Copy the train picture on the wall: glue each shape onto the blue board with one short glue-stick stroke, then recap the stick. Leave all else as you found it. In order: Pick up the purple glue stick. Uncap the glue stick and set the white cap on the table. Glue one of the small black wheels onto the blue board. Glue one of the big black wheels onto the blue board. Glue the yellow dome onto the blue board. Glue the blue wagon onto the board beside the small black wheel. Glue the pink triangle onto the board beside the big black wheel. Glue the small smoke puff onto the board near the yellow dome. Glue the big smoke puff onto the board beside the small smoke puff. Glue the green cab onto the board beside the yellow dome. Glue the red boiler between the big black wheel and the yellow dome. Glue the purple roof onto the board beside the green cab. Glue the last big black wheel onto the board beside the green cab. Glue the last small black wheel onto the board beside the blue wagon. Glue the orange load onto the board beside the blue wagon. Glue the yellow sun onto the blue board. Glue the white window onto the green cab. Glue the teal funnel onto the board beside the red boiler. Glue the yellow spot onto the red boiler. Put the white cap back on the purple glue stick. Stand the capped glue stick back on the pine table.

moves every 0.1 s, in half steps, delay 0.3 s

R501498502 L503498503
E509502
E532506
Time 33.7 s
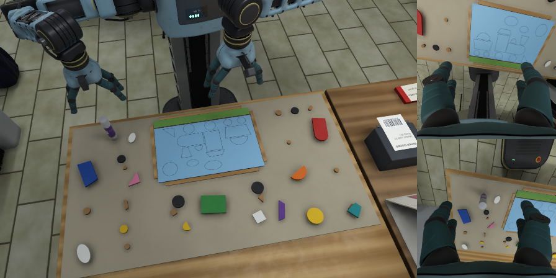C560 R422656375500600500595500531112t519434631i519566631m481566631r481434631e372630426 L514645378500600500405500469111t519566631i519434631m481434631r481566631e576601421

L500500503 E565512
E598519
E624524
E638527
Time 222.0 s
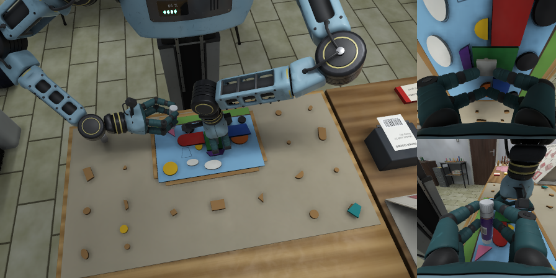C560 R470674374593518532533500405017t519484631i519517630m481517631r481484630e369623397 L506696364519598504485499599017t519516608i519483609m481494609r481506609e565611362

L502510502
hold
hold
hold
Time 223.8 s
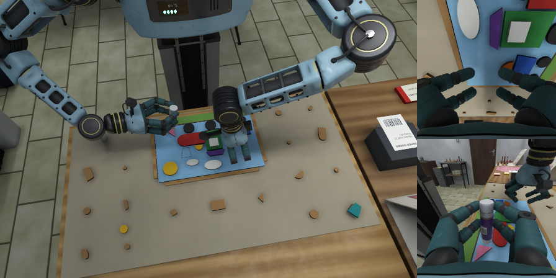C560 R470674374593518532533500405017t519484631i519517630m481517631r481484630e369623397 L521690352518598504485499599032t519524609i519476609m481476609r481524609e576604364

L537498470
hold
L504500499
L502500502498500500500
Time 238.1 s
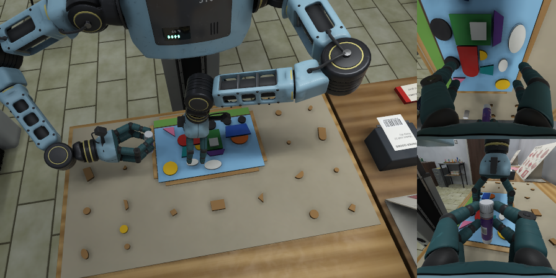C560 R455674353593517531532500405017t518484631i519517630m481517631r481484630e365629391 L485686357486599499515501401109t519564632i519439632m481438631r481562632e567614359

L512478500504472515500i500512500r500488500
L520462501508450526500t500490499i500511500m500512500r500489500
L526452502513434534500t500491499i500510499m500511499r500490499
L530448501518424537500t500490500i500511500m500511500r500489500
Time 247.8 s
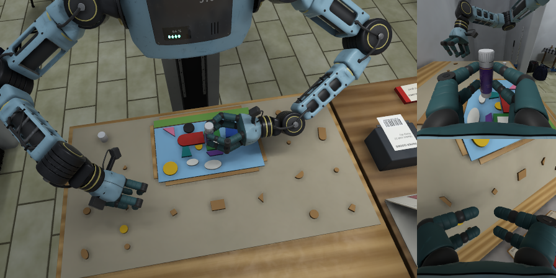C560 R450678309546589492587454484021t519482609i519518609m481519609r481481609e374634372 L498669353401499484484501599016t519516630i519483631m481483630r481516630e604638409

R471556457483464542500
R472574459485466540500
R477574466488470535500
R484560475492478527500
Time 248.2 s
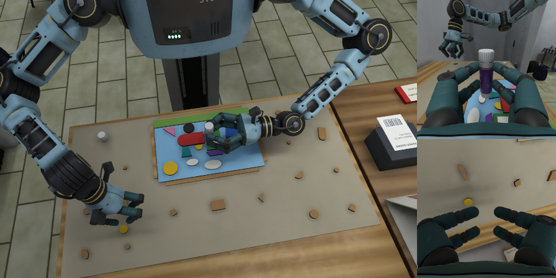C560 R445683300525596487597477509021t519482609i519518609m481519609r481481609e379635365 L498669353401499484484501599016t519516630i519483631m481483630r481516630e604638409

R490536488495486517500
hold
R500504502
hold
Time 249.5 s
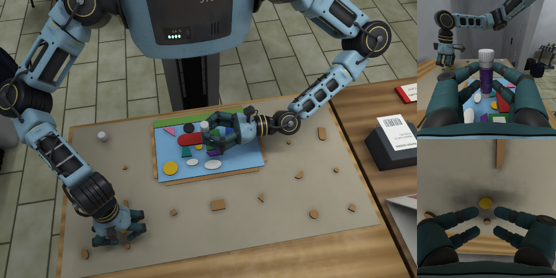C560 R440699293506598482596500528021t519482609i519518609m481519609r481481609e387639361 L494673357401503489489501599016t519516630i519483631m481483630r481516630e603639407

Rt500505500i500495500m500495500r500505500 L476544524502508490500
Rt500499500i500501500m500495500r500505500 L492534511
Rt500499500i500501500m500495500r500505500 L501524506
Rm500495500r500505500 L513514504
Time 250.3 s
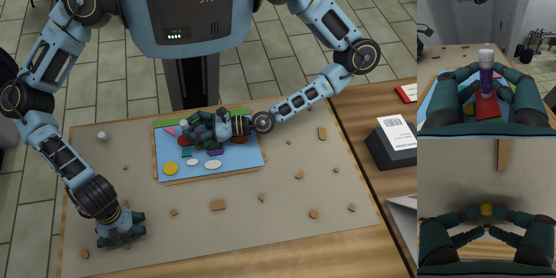C560 R440702294506598482596500528016t519485609i519516609m481510609r481490609e387641361 L482687368401517501501500600016t519516630i519483631m481483630r481516630e597644398

Ri500496498m500499498r500501498 L512468504
Rm500499497 L537468508
R500496502t500502499i500497499m500497498r500502498 L569470511
L603478517
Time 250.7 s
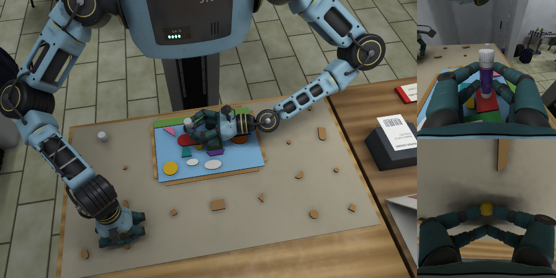C560 R440702294506598482596500528015t519485609i519516609m481507610r481493610e387641361 L485685368401517501501500600016t518516630i519483631m481483630r481516630e599641400

L618484519
R500496502 L608490520
R500494502r500502499 L585494516
R500484502i500497498 L549496510
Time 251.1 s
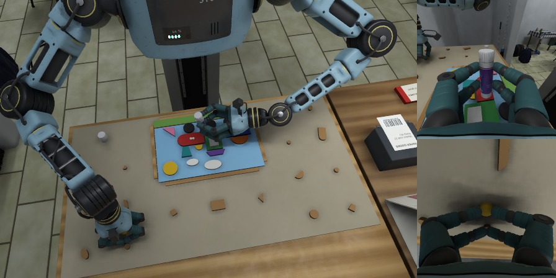C560 R440702293506598482596500528012t519486608i519514608m481506608r481493608e387640361 L495680370402518501501500600016t518516630i519483631m481483630r481516630e606634406

R501474506 L521498506500502500500
R511458520 L506500503
R525446543500502500500
R547448574500504500500
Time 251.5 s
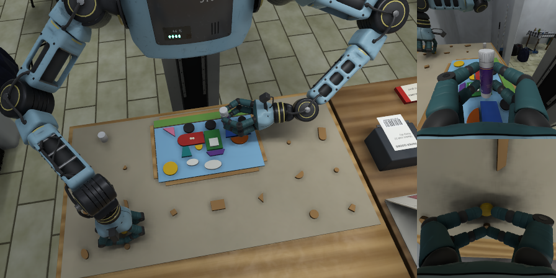C560 R440701294506598482596500528012t519486608i519514609m481506608r481493608e387640361 L511679372402517501501500600016t518516630i519483631m481483630r481516630e610626416

R563460599500506500500
R571478613500506500500
R571488613500506498500
R571496613502506498500
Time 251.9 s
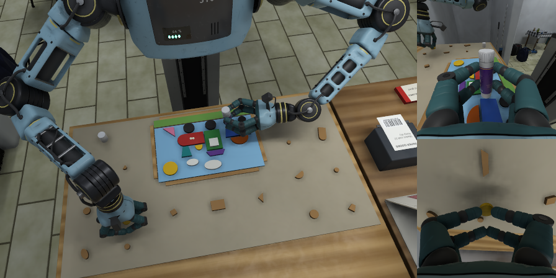C560 R444693300505598481596500527012t519486608i519514609m481506609r481493608e385638362 L512679372402517502502500600016t518516630i519483631m481483630r481516630e611625416

R569500613502506498500e525526496
R571502613502506500500
R571500613502506500500
R574500617502506500500
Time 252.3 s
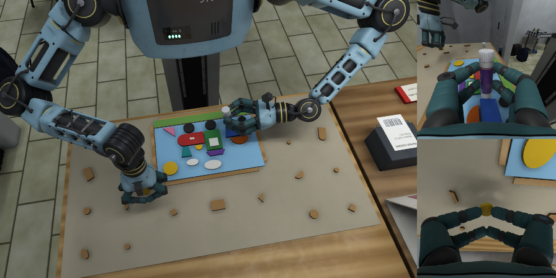C560 R457690319505598480597500523012t519486608i519514609m481506609r481493608e385641363 L512679372402517502502500600016t518516630i519483631m481483630r481516630e611626416

R574502619500506498500
R572510617500506498500
R567516608500506498500
R555518588
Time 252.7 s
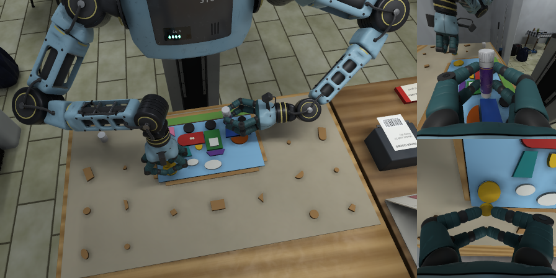C560 R469690339504598480598500520012t519486608i519514609m481506609r481493608e393648362 L512679372402517502502500600016t518516630i519483631m481483630r481516630e611626416

R538516565502504500500
R520510538
R507506517
hold
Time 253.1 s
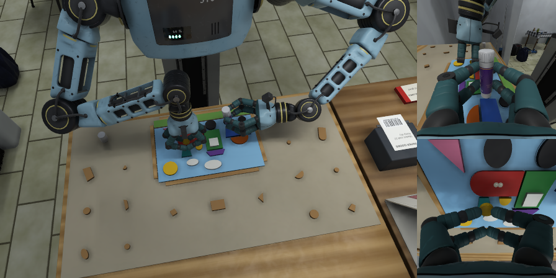C560 R481692358504598480599500516012t519486608i519514609m481506609r481493608e406657363 L512679372402517502502500600016t518516630i519483631m481483630r481516630e611626416

hold
hold
hold
hold
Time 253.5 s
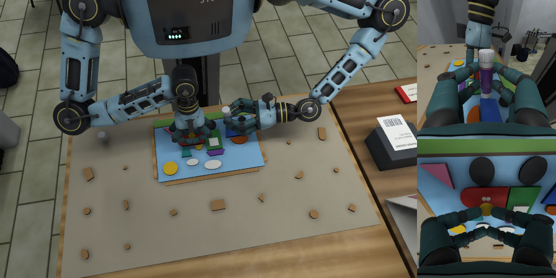C560 R484694363503598481599500515012t519486608i519514609m481506609r481493608e409659364 L512679372402517502502500600016t518516630i519483631m481483630r481516630e611626416

Lt500478490m500536477
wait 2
R495508503
R495518505502498500500
R495524505
R497522504
R497518504
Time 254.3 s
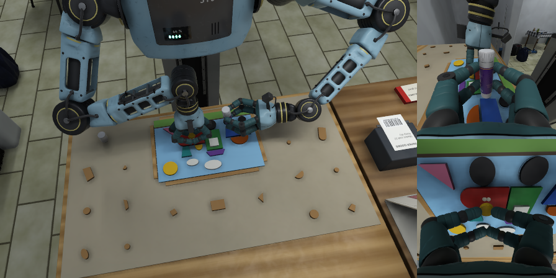C560 R484694363503598481599500515012t519486608i519514609m481506609r481493608e409659364 L512679372402517502502500600016t518516630i519483631m481483630r481516630e611626416

R500514502
R498512502
R498510502
hold
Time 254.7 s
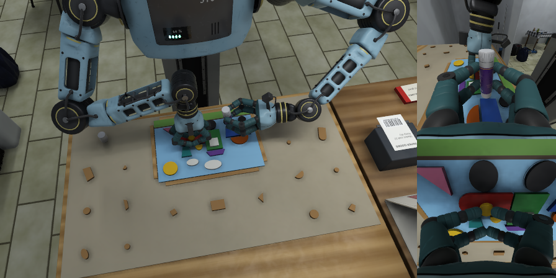C560 R484698363503598482599500516012t519486608i519514609m481506609r481493608e408660365 L512679372402517502502500600016t518516630i519483631m481483630r481516630e611626416

hold
R500502502t500501500m500499499
R500500502i500499500r500501500
R498498502t500499500i500501500m500501500r500499500
R498494502t500497500i500504500m500503500r500496500
R496486497t500496500m500504500
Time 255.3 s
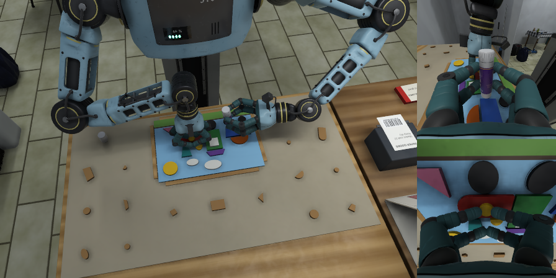C560 R484700363503598482599500516012t519486608i519514608m481506609r481493608e407660366 L512679372402517502502500600016t518516630i519483631m481483630r481516630e611626416

R493472493t500498500i500502500m500509500r500492500
R485448479
R477428466t500501501i500499501e490460460
R478428464r500497500e486446447
R482444473i500500501e488446451
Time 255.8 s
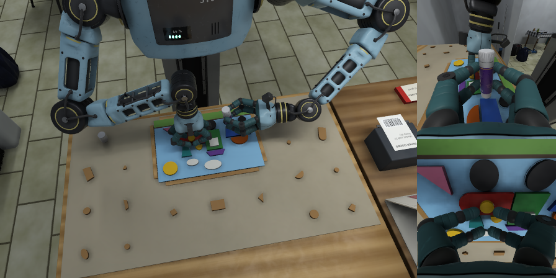C560 R483697362503598482599500516018t519483608i519517608m481511609r481489608e407659365 L512679372402517502502500600016t518516630i519483631m481483630r481516630e611626416

R488468486e493466470
Re498484488
hold
hold
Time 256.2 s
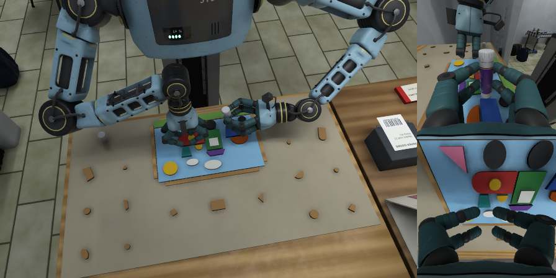C560 R480686357503598482599500516017t519484609i519516609m481516609r481484609e405652358 L512679372402517502502500600016t518516630i519483631m481483630r481516630e611626416

hold
Rt500498503i500502503m500502503r500498503
Rt500488513i500512513m500512513r500488513
Rt500472521i500530522m500530522r500470522
Rt500460518i500542519m500542519r500458519
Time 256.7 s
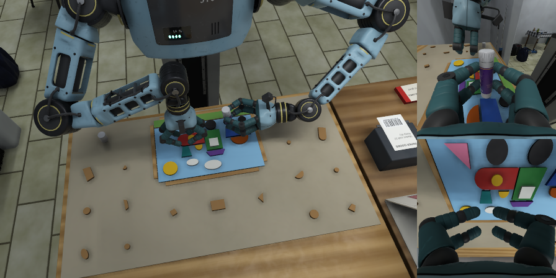C560 R479684356503598482599500516017t519484609i519517609m481516609r481484609e404650356 L512679372402517502502500600016t518516630i519483631m481483630r481516630e611626416

Rt500462509i500538511m500538511r500462511
Ri500526502m500526502r500474502
Ri500512499
hold
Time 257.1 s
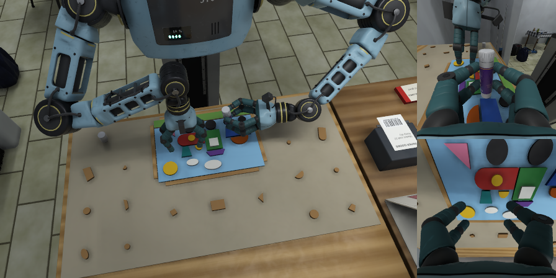C560 R479684356503598482599500516081t518451631i519548631m481548631r481452631e405650356 L512679372402517502502500600016t518516630i519483631m481483630r481516630e611626416

hold
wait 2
R498500500e498492502 Le497496493
Re495486503 L498500502e497494493
Re495480505 Le495490491
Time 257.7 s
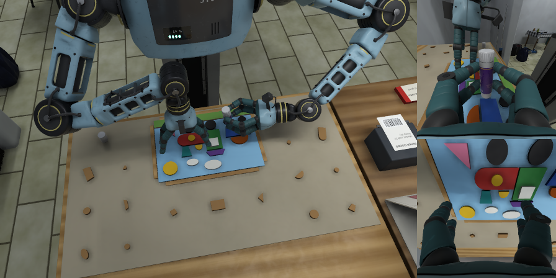C560 R479684356503598482599500516112t518434631i519566631m481566631r481434631e405650356 L512679372402517502502500600016t518516630i519483631m481483630r481516630e611626416

Re495478507 Le493490491
Re494474509 L500502500e493486491
Re494472511 Le492486489
Re494468511 Le490482488
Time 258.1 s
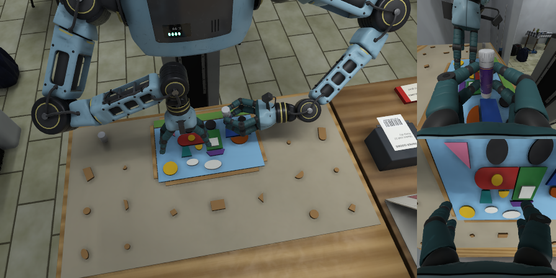C560 R479684356503598482599500516112t518434631i519566631m481566631r481434631e404648357 L512679372402517502502500600016t518516630i519483631m481483630r481516630e610625415

Re494464511 Le490482488
Re494462511 Le488480488
Re494462511 Le486480488
Re496462512 Le486480488
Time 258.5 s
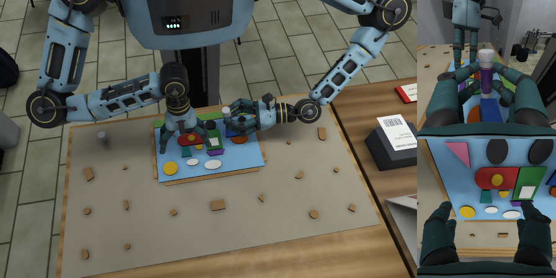C560 R479684356503598482599500516112t518434631i519566631m481566631r481434631e403643358 L512679372401517502502500600016t518516630i519483631m481483630r481516630e609622413

R498500502e496462512 Le486480490
Re498462512 Le484480489
Re498460512 Le484480489
Re500460510 Le482480489
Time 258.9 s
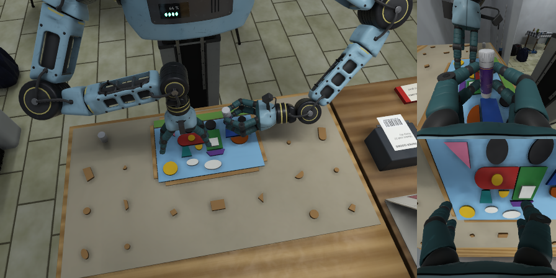C560 R479684356503598482599500516112t518434631i519566631m481566631r481434631e402637360 L512679372401517502502500600016t518516630i519483631m481483630r481516630e607619411

Re500460510 Le481480491
Re502460511 Le479480491
Re502460511 Le479480491
Re504460511 Le477480490
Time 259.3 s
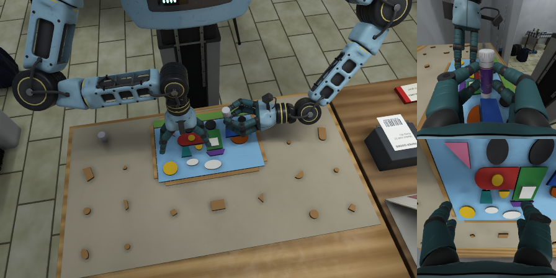C560 R479684356503598482599500516112t518434631i519566631m481566631r481434631e401630362 L512679372401517502502500600016t518516630i519483631m481483630r481516630e604615410

Re505460509 Le477478490
Re505460509 L498498502e475478490
R500498502e507460509 Le473480490
Re507460509 Le471480491
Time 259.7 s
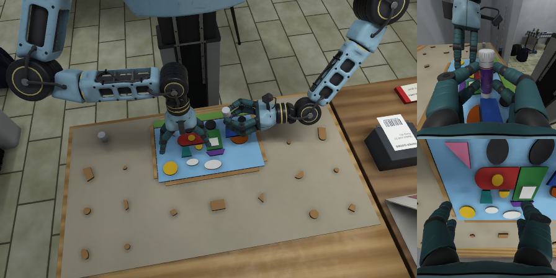C560 R479684356503598482599500516112t518434631i519566631m481566631r481434631e402623364 L512679372401517502502500600016t518516630i519483631m481483630r481516630e600612408

Re507466507 Le475482492
Re505472505 L500498502e479486494
Re505478505 Le485488495
hold
